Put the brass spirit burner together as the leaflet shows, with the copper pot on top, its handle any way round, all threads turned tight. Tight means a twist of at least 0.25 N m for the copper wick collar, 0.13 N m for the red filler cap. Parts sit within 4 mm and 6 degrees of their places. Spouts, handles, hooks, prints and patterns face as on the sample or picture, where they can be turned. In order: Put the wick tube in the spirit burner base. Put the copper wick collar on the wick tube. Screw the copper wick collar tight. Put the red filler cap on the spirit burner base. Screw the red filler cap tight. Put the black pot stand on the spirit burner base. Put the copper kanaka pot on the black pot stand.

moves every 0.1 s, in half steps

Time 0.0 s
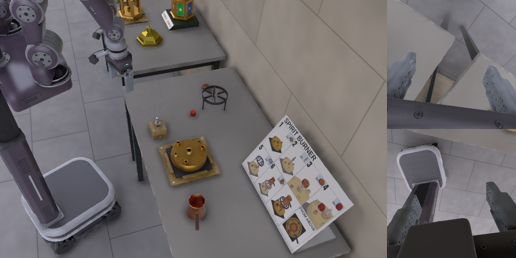C548 R443721499500600500566500425094e403605495 L421749584500600500435500576094e383635577

R496498501500500500460 L498498500500500500466
R503508503500500500460
R514526507500500500477
R528548514
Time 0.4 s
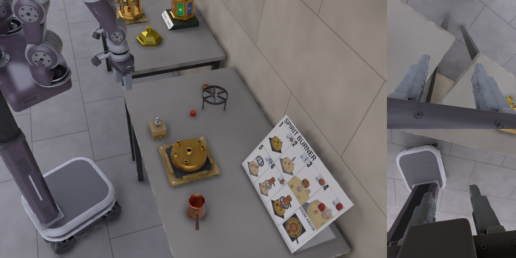C548 R445725500499600500566500425050e407607496 L421749584500600500435500576060e383635577

R538566522
R545576525
R547580526502500498500
R547582526
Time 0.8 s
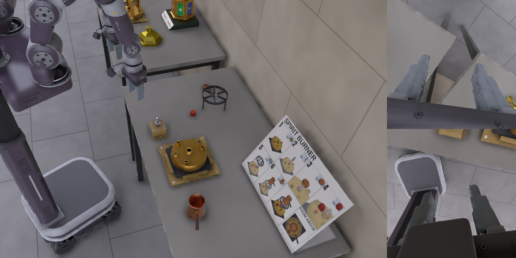C548 R455742506499600500566501425050e426617500 L422749584500600500435500576060e383635577

R547580524
R547582524
R549580526
R547582526
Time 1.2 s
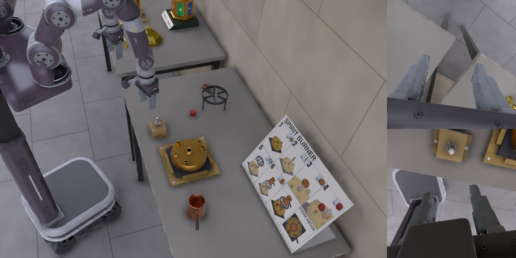C548 R465760511499600500566501425050e441633505 L421749584500600500435500576060e383635577

R547580526
R540568522
R531552518
R519530510
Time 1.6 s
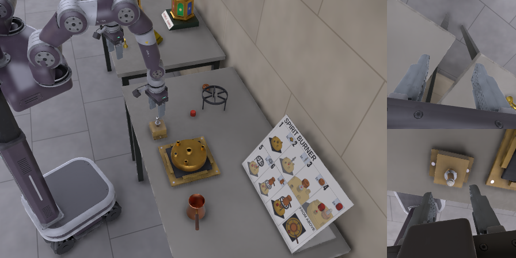C548 R473774515499600500566501425050e450648509 L422749584500600500435500576060e383635577

R507510505
hold
R498498500500500498500
hold
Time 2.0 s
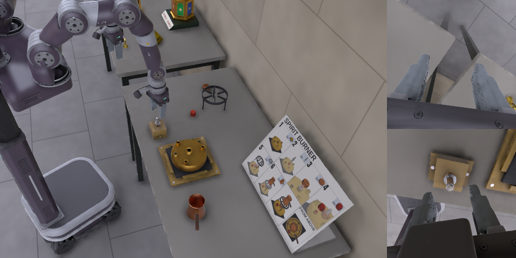C548 R473774515500600500566500425050e450650510 L421749584500600500435500576060e383635577

hold
hold
hold
R496496501 L496498499
R494494501 L494496499
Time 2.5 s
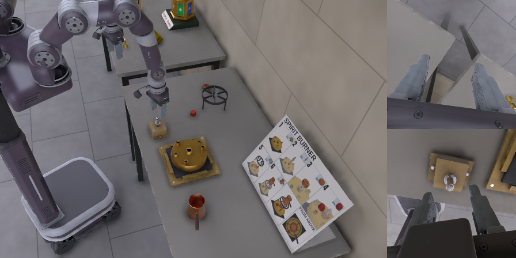C548 R473774515500600500566500425050e450650510 L421749584500600500435500576060e383635577

hold
L494498501
hold
hold
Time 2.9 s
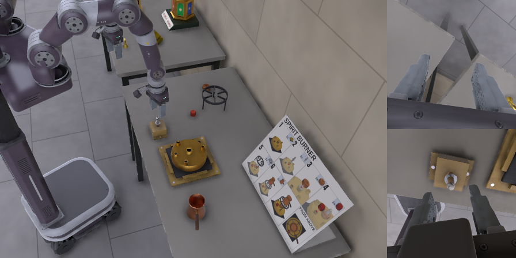C548 R473774515500600500566500425050e450649510 L421749584500600500435500576060e382634577

R496514499
R491534498
R491550498
R494556499
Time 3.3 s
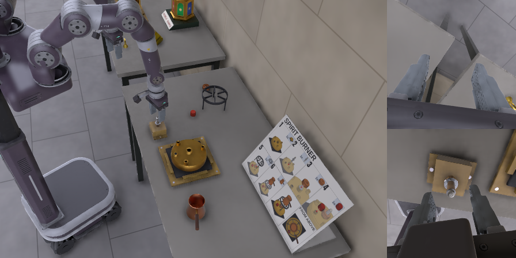C548 R472782515500600500566500425050e452655510 L421749584500600500435500576060e382634577

R496548501
R496532501
R496514501
hold
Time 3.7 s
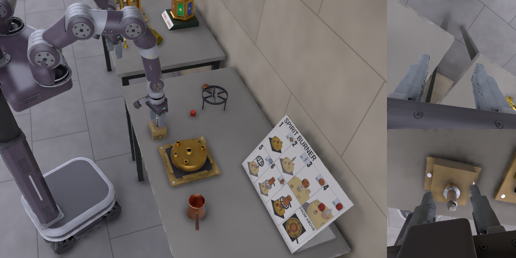C548 R472788515500600500566500425050e454662511 L421749584500600500435500576060e382634577

hold
hold
R498498498500500500460
R498498500500500500460
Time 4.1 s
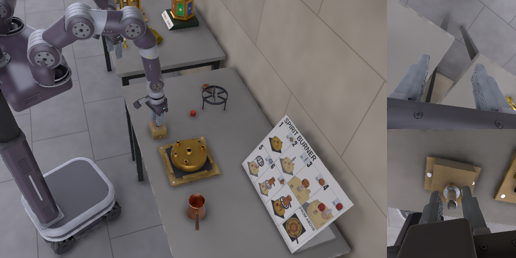C548 R472788515500600500566500425015e454662511 L421749584500600500435500576060e382634577

R498498500500500500471
hold
R498494498
R498472500
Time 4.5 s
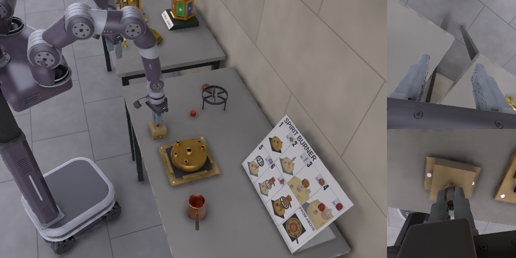C548 R472788515500600500566500425012e454662511 L421749584500600500435500576060e382634577

R498448498
R500422492
R510406481
R529416458
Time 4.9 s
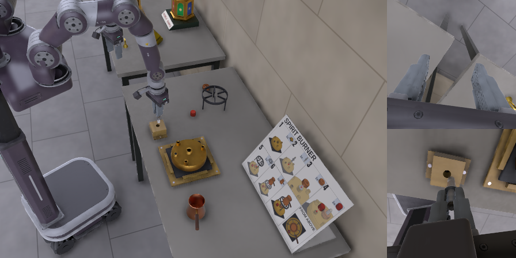C548 R474771512500600500566500425012e450649508 L421749584500600500435500576060e382634577

R548438434
R562460420
R569474415
R571486414
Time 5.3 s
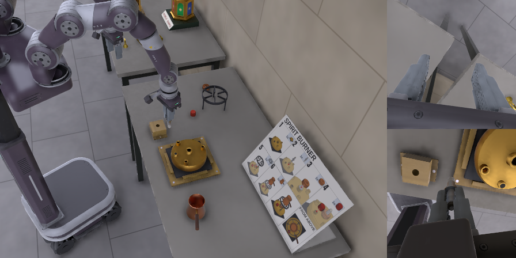C548 R487764496499600501566501425012e451645496 L421749584500600500435500576060e382634577

R571492414
R570498412
R567502415
R556506430
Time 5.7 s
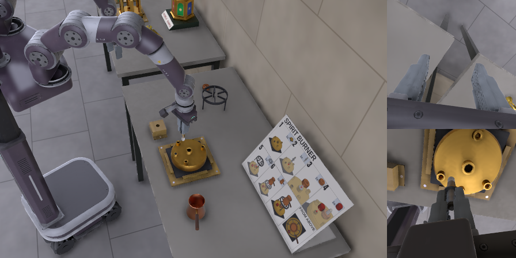C548 R502764479499600501566501425012e455653485 L421749584500600500435500576060e382634577

R541506447
R520502473
hold
R498498498
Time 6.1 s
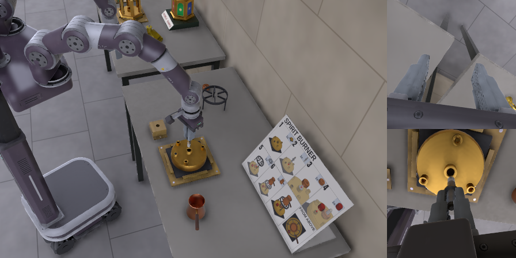C548 R506765474500600500566500425012e457657481 L421749584500600500435500576060e382634577

hold
R498502500
R498514502
R501530504
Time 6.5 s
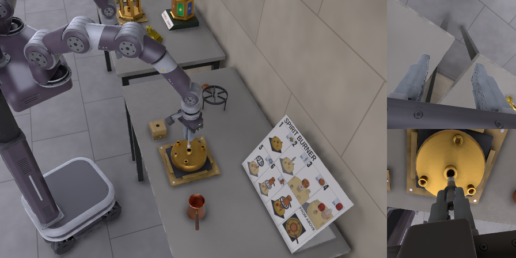C548 R507768474500600500566500425012e458659481 L421749584500600500435500576060e382634577

R501540504500500498500
R498544502
R496546501
R498546498
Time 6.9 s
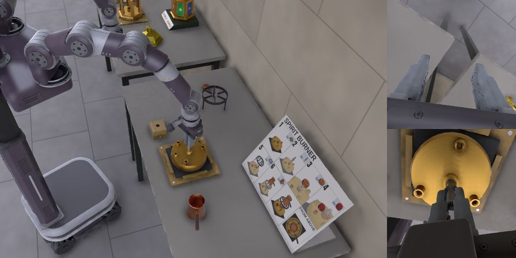C548 R507778474500600500566500425012e459667481 L421749584500600500435500576060e382634577

R498538498
R498528500
R498514500
hold
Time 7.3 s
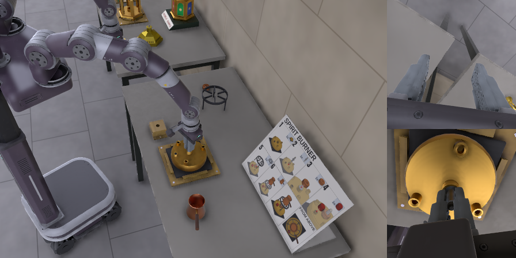C548 R507783474500600500566500425012e460673481 L421749584500600500435500576060e382634577

hold
R496498501
R496500501
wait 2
R498502500500500500540
R498502500500500500540
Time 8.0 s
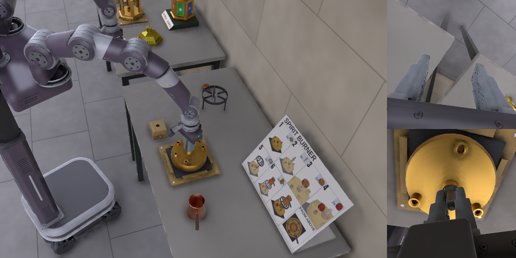C548 R507783474500600500566500425015e460673481 L421749584500600500435500576060e382634577

R498498500500500500540
R496496501500500500523
hold
hold
